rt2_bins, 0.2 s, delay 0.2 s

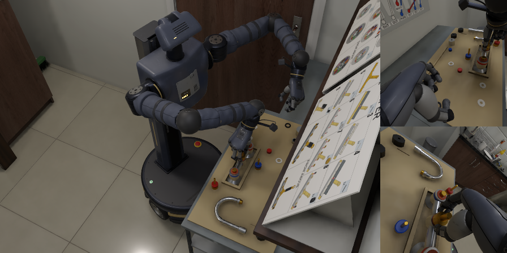R 483 -44 91, 0 0 -100, 10 -99 0, 26, tips 15 24 125, 24 64 126, 6 65 125, -10 43 56, -22 42 51. L 457 253 140, -23 -44 -87, -88 47 0, 25, tips 16 -19 106, 16 -75 108, 6 -43 74, -10 -40 66, -21 -39 59. Base. Camera 1143 -833 1556, -49 40 -77, 69 73 -7

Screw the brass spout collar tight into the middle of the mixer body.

0 128 128 128 128 128 128 154 128 125 128 128 133 128 128 131 128 128 127 130 127 128 129 128 128 128 128 128 128 188 128 128 128 128 128 128 128 128 128 128 128 128 128 128 128 128 128 128
